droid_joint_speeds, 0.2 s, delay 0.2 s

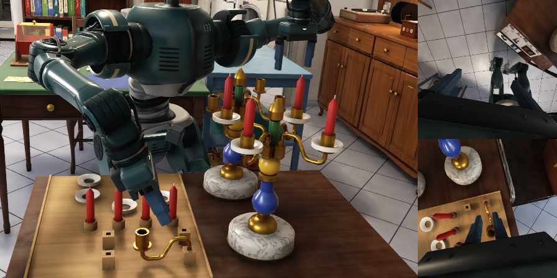R joints 95 45 -101 47 -58 76 -67, 621 -357 113, 18 41 -89, 91 -41 0, 23. L joints 136 77 -99 135 -56 108 -117, 260 282 252, 0 0 -100, 0 -100 0, 110. Torso joints 320. Base. Camera 1258 -733 543, -75 55 -36, 57 82 7

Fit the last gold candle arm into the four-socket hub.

[-0.16, -0.11, 0.01, -0.04, 0.00, -0.16, 0.00, 0.79, 0.00, 0.00, 0.00, 0.00, 0.00, 0.00, 0.00, 0.00, 0.000, 0.000, 0.000, 0.00]
